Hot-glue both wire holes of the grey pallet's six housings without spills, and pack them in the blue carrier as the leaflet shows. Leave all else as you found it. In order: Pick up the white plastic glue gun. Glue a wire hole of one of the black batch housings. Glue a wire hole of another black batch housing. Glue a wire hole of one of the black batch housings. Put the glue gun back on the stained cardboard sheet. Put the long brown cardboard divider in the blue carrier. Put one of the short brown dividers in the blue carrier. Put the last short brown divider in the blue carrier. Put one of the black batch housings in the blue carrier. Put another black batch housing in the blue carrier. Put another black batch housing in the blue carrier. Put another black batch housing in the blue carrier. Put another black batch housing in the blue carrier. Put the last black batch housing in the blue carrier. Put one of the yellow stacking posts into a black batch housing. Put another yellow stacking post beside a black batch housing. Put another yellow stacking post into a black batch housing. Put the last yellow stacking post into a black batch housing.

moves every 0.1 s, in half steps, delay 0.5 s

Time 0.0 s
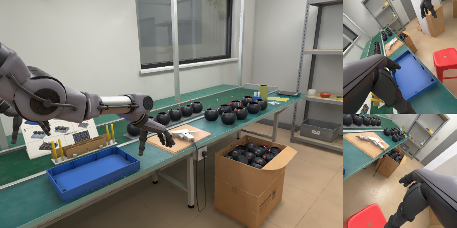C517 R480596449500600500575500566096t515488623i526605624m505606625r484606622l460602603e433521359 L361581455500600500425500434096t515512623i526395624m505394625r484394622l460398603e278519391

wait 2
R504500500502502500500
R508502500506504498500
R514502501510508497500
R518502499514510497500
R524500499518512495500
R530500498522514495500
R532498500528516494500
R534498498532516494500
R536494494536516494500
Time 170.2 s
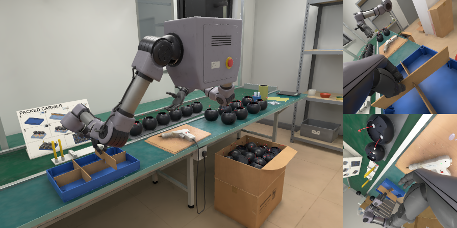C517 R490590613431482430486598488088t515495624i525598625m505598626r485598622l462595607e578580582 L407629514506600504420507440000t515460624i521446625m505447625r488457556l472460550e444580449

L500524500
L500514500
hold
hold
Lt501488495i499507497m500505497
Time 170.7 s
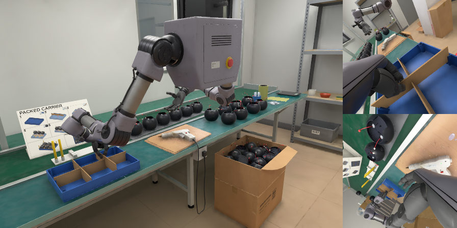C517 R490590613431482430486598488088t515495624i525598625m505598626r485598622l462595607e578580582 L406636514507600502421507440000t515460624i521446625m505447625r488457556l472460550e445581453

Lt500496499i500502499m500502499
Lt500501500i500499500m500499500
hold
Lt500501500i500499500m500499500
L498500500i500499500m500499500
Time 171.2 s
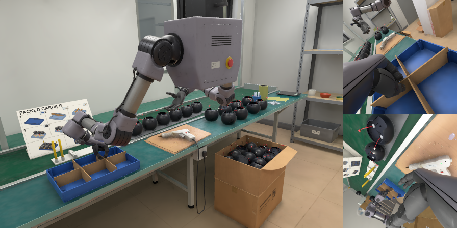C517 R490590613431482430486598488088t515495624i525598625m505598626r485598622l462595607e578580582 L406639514507600502420507440000t515460624i521446625m505447625r488457556l472460550e445582455

Lt500503500i500497500m500497500
Lt500507500i501494500m500493500r500501503l500501503
Lt500506500r500501505l501502505
Lr500501505l500502506
Lr500501505l500501505
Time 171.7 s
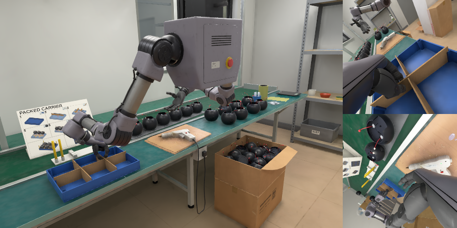C517 R490590613431482430486598488088t515495624i525598625m505598626r485598622l462595607e578580582 L406639514507600502420507440001t515461624i521445626m505446625r488457556l472460550e445582455

Lr500501505l500500504
Lr500501504
hold
hold
L500458502500498500500t500503500i500497500m500497500
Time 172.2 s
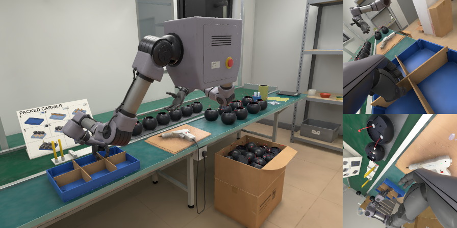C517 R490590613431482430486598488088t515495624i525598625m505598626r485598622l462595607e578580582 L406639514507600502420507440014t515468624i522438626m505439625r488458560l473462555e445581455

L498420508500494500500t500507500i501493500m500493500
L489424523502478502500t500510500i501490500m500490500
L481450541502460504500t500510500i501490500m500490500
L476468557502448506500t500507500
L472476564503440508500
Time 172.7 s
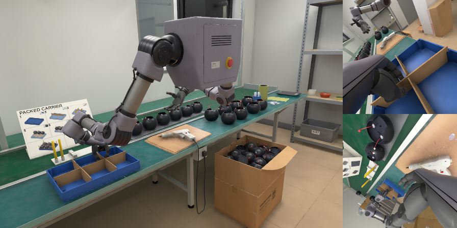C517 R490590613431482430486598488088t515495624i525598625m505598626r485598622l462595607e578580582 L406639514507600502420507440015t515468624i522438626m505438625r489460566l473462559e445581455

L470478566505438508500
L470478566503438508500
L472478568503438510500
L472480568503438510500
L470478570503436510500
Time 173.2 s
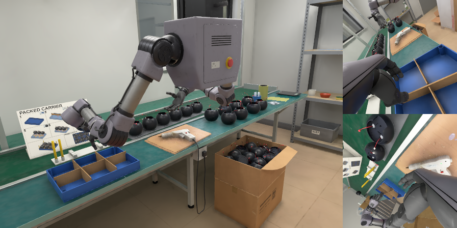C517 R490590612431482430486598488088t515495624i525598625m505598626r485598622l462595607e578580582 L402623522502600504439504421039t515480624i523426626m505426625r489460566l473462559e443580450

L470478568503438510500
L470478570501438512500
L470480570501436512500
L470480570501438510500
L472480564501442510500
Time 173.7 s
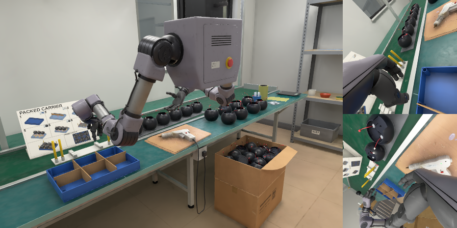C517 R490590613431482430486598488088t515495624i525598625m505598626r485598622l462595607e578580582 L394617541492600505493505400041t515481624i523425626m505425625r489460566l473462559e452585462

L483486541502464508500
hold
hold
hold
hold
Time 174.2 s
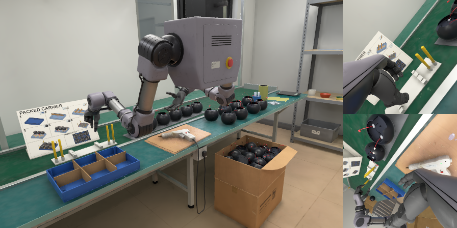C517 R490590613430482430486598488088t515495624i525598625m505598626r485598622l462595607e578580582 L384611559483599500550508414041t515481624i523425626m505425625r489460566l473462559e464585489

Lt500507501i501490499m500496500r500500501
L500500500t500525500i503471495m500482499r500500513l500501507
Lt500541493i504460489m500464493r499475541l499493529
Lt501543485i504458482m500452483r494429542l492457544
Lt501531483i503474486m500466485r493413518l483417516
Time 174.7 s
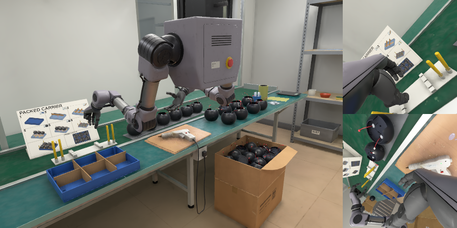C517 R490590612431482430486598488088t515495624i525598625m505598626r485598622l462595607e578580582 L382609564480598498562511422041t515481624i523425626m505425625r489460566l473462559e466583496

Li502485490r495443496l484427493
Lm500492494r498479492
Lr499490494l498490490
Ll499495494
Ll499496495 B501495494
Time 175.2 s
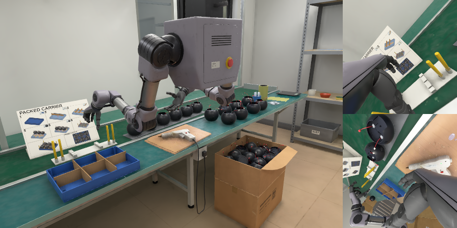C517 R490590613431482430486598488088t515495624i525598625m505598626r485598622l462595607e578580582 L382609564480598498562511422096t515522619i527383615m505388618r487432610l471452593e466583497

Lt500502497 B503483480
Lt500501499 B504468463
B504456450
B504449442
B505448441
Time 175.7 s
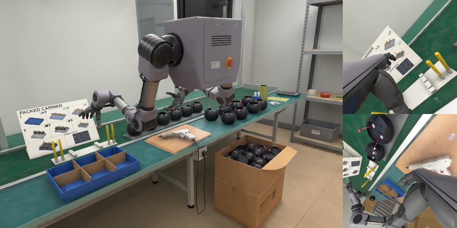C517 R490590613431482430486598488088t515495624i525598625m505598626r485598622l462595607e578580582 L382609564480598498562511422096t516536609i529368605m505367606r481369603l456377584e466583497

B504455450
B503466461
B502483480
hold
hold
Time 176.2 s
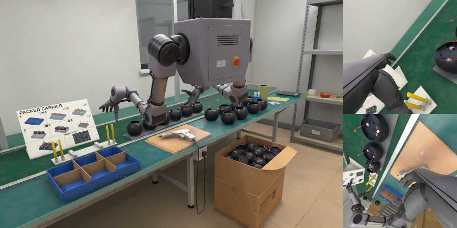C517 R521590631421482441485598491088t515495624i525598625m505598626r485598622l462595607e604580588 L407609599480598500550511414096t516537607i529368605m505367606r481367602l455375581e480583520

L498498498500500500500
L504502500
hold
hold
hold
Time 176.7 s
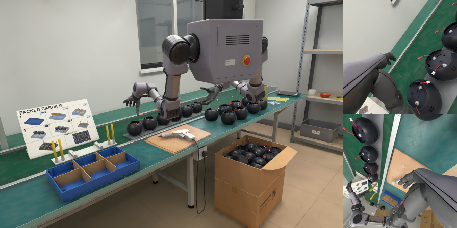C517 R549590643415482451484598492088t515495624i525598625m505598626r485598622l462595607e625580590 L432609625480598503540511409096t516537607i529368605m505367606r481367602l455375581e495583537

hold
L500530500t499499501i500503503m500502502r500502502l500502502
L500560500t500495503i499507506m500506505r501505505l501504506
L500572498t500493507i499510508m500509508r501508508l502507508
L500568498t500490509i499506505m500510509r501510509l502508509
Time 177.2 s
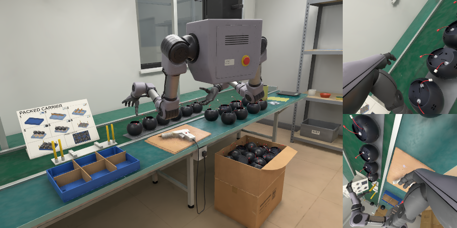C517 R548590642415482451484598492088t515495624i525598625m505598626r485598622l462595607e625580590 L431609624480598503540511409096t516537607i529368605m505367606r481367602l455375581e494583537

L500570498t500497504i499505504m500505504r501506504l501504505
L500568500t500497503i499505504m500505504r501505504l501502503
L500556500t499497502i500502501m500501500l501503503
L500544500t499494503i500503501m500502501r501505504l501506505
L500532500t500491503i500501501m500502501r500502501l500501501
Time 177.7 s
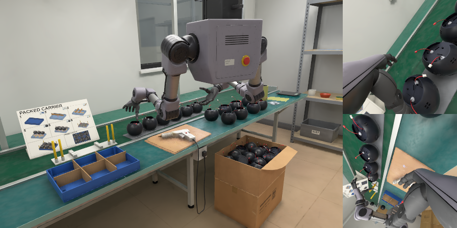C517 R548590642415482451484598492088t515495624i525598625m505598626r485598622l462595607e625580590 L431618624480598502540510409096t515535609i528373609m505371609r481371606l456378585e495584535

L500522500i499504504m500505504r500504502l500502502
Lt500502499i499507505m500508505r501506503l501504503
Lt500510495i499506503m500505503
Lt500509496i499506504m500505503r500504503l501505503
L500502500m500504503r500503502l501505503
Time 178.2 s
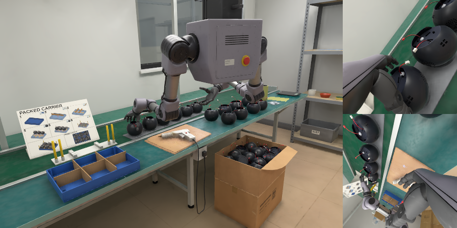C517 R548590642415482451484598492088t515495624i525598625m505598626r485598622l462595607e625580590 L431635624480598502540510409096t515525618i528381615m505380616r483380614l457386594e494585534

Li500501501m500504503r500504503l501504503
Li500501500m500505503r500505502l501503503
Lm500506501r500505502l501504503
Lt500499500i500503501m500501500r501505501l501505503
Lt500490505i499510504m500504500r500504500
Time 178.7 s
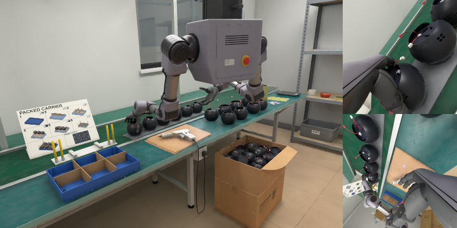C517 R548590643415482451484598492088t515495624i525598625m505598626r485598622l462595607e625580590 L431639624480598503540511409096t515526617i527388621m505388622r483388619l459392599e494585534

Lt500476509i499517505m500508501
Lt500462510i498524506m500513502
Lt500463507i498524505m500514501
Lt501461505i498530506m500521500r500501500l500501501
Lt502461503i498531506m500522500r500505500l501504502
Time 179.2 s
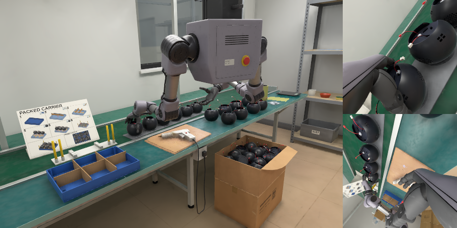C517 R548590643415482451484598492088t515495624i525598625m505598626r485598622l462595607e625580590 L431639624480598503540511409096t515528616i527388621m505393625r484395622l460398603e494585534

Li498532506r501506500l501504502
Li497535506m500523500r500507501
Li497532506m500524500r501508501
L500502502
L500492502500498500500
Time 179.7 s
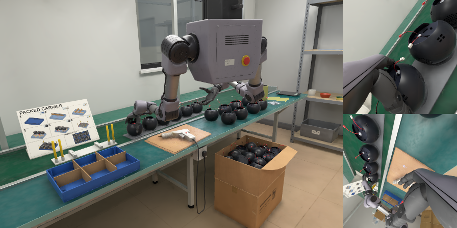C517 R548590643415482451484598492088t515495624i525598625m505598626r485598622l462595607e625580590 L431639624480598503540511409096t514517621i526392623m505394625r484398622l461401605e494585534

L500474500t500465502i497533506
L498438502
L498406502
L498390502
L500392502t498466502i498532506r501508502
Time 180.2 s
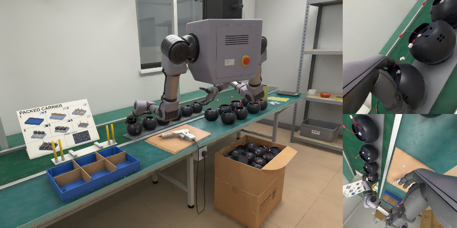C517 R548590642415482451484598492088t515495624i525598625m505598626r485598622l462595607e625580590 L431638624480598502540510409096t516515622i526391622m505393625r484399621l462405607e494585534

L496396498500502500500
L487408489500504500500
L464436468500512500500i498533506m500525500r500507501
L441468448500522500500t498467502i497536506
L428490433498526500500i498535506
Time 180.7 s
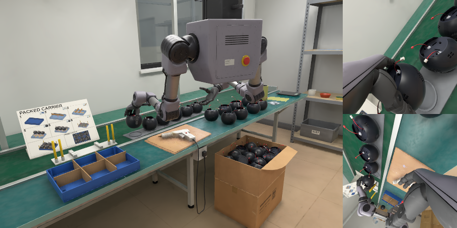C517 R548590643415482451484598492088t515495624i525598625m505598626r485598622l462595607e625580590 L431621624480598502540511409096t516515622i526391622m505393625r484400621l462405607e495584534

L422494427500528500500t498468502i498532506
L422496427500528498500
L422498427500528498500
L420498427500528500500
L420498425500528500500t498469502i498535506m500525500r501508501
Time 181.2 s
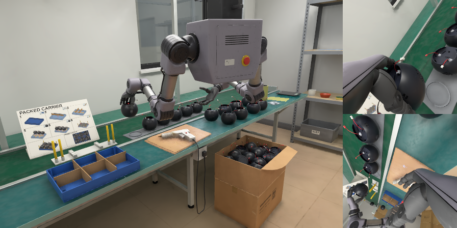C517 R548590643415482451484598492088t515495624i525598625m505598626r485598622l462595607e625580590 L426602619480598504534511407096t516514622i526391622m505393625r484399622l462405607e485584531

L420498425500528498500
L420498427500528498500
L420498427502528500500
L422500429502528500500t497470502i498533506m500526500
L435516442500522500500
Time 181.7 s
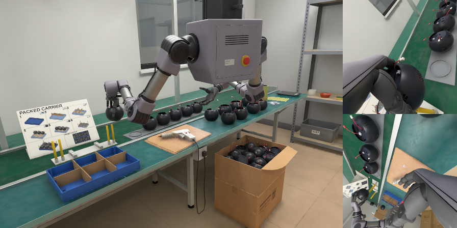C517 R548590642415482451484598492088t515495624i525598625m505598626r485598622l462595607e625580590 L403601598482598509506510401096t515514622i526391622m505393625r484399622l462405607e457577506

L454540459500516500500
L475570476i498536506
L493586492
L502560500
L502520502t499470503i498534506
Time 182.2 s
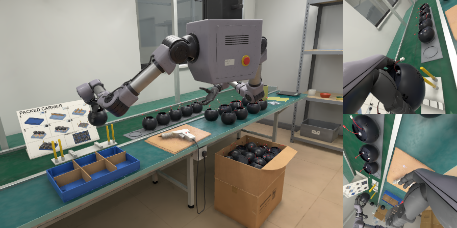C517 R548590642415482451484598492088t515495624i525598625m505598626r485598622l462595607e625580590 L382602578485598514479510403096t515514622i526391622m505393625r484399622l462405607e438559490

Li498533506m500526501
Li498534506
Li498535506
L500498500t499470503i497537506
hold
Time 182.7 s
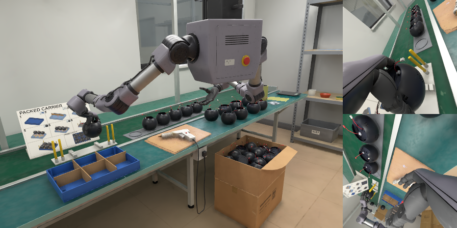C517 R548590643415482451484598492088t515495624i525598625m505598626r485598622l462595607e625580590 L376618572487598515472511405096t514515622i526391623m505393625r484399622l462405607e438561497

L498496498i498536506r500509502
hold
L498498500
Li497536506r500507501
hold
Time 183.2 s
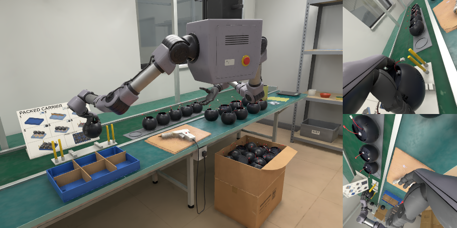C517 R548590642415482451484598492088t515495624i525598625m505598626r485598622l462595607e625580590 L376618572486598515472511405096t515515622i526391623m505393625r484399622l462405607e438561497

B497503505
B488509518
B475517536
B464525551
B458528559
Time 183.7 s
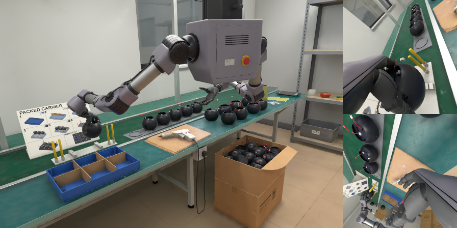C517 R548590642415482451484598492088t515495624i525598625m505598626r485598622l462595607e625580590 L376618572486598515472510405096t515515622i526391623m505393625r484399622l462405607e438560497

Lt500469503i497536506r500507501 B458528560
B463525553
B473519539
B486510521
hold
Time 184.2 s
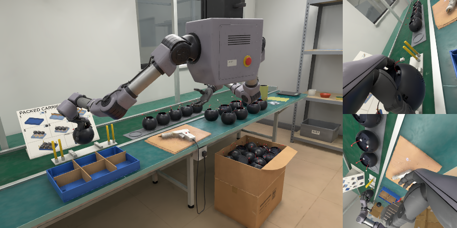C517 R534590630420482443485598491088t515495624i525598625m505598626r485598622l462595607e615580585 L370618543485598513481510402096t515515622i526391623m505393625r484399622l462405607e439561474

hold
hold
hold
hold
hold
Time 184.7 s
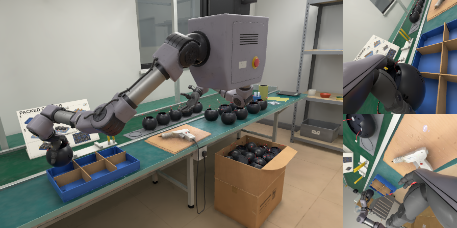C517 R513590601431482430486598488088t515495624i525598625m505598626r485598622l462595607e601580573 L366618488483598511498510401096t516515622i526391622m505393625r484399622l462405607e446560433

L500502500
L500520500
L500540500
L502548500
L500546498
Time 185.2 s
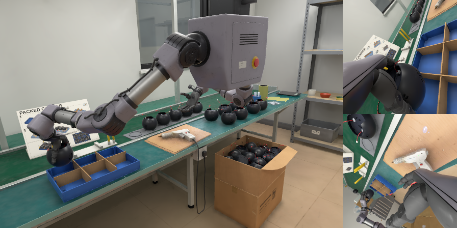C517 R513590603431482430487598488088t515495624i525598625m505598626r485598622l462595607e601580573 L366618490483598511498510401096t516515622i526391622m505393625r484399622l462405607e445560434

L498552498
L498552500
L500542502t498468502i498536506r500507501
L500528500
L498512500i498536506r500507501
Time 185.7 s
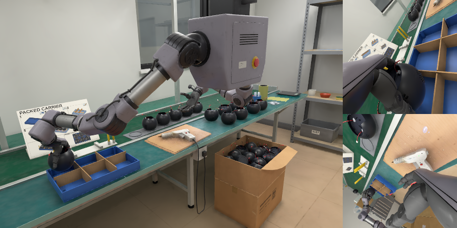C517 R513590603431482430487598488088t515495624i525598625m505598626r485598622l462595607e601580573 L366625490483598511498511401096t516515622i526391622m505393625r484399622l462405607e446562438

L498502500i498537506r500506501
Li498536506r500506501
L500500500500502500500i498535506r500506501
Li498536506r500506501
Li498536506m500525500r500506501
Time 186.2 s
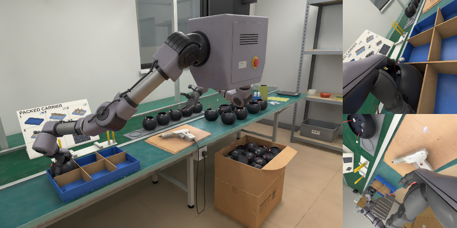C517 R513590603431482430486598488088t515495624i525598625m505598626r485598622l462595607e601580573 L366637490483598511498511401096t516515622i526391623m505393625r484399622l462405607e444562447

L500502500t498476503i499525506m500518501r500505501
Lt499492502i500509503m500507501r500502500
Lt500501500i500501500m500501500r500501500
Li500502501m500501500r500500501l500499500
Lt500499500i500501500m500500499r500500501l500499499
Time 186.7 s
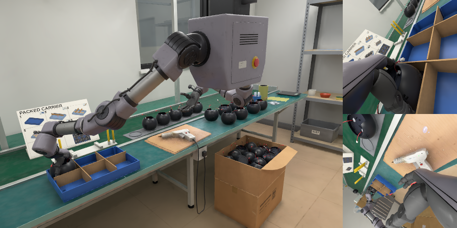C517 R513590603431482430487598488088t515495624i525598625m505598626r485598622l462595607e601580573 L366638490483598511497510401096t515515622i526391623m505393625r484399622l462405607e443561448

Lt500497501r500499500l500498499
Lt500499501i500499499m500498498r500497500l499496498
Lt499503498i500505502m500504500r500499500l497488493
Lt499490504i499514505m500509502r500501500l498492496
Lt499477507i499519506m500512503r500503501l499497499
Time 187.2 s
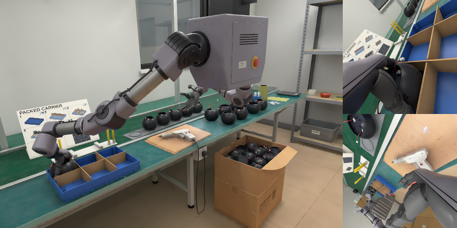C517 R513590603431482430486598488088t515495624i525598625m505598626r485598622l462595607e601580573 L366638490483598511497510401096t516520620i527387621m505391625r484398622l462405607e443561448

L500500496t500486505i499512504m500507502r500502500
Lt500493503i500507502m500505501r500500499
Lt501498501i500506502m500504501r500499499
Lt501501499i500504501m500503500r500500499
Lt501502499i500502501m500502500
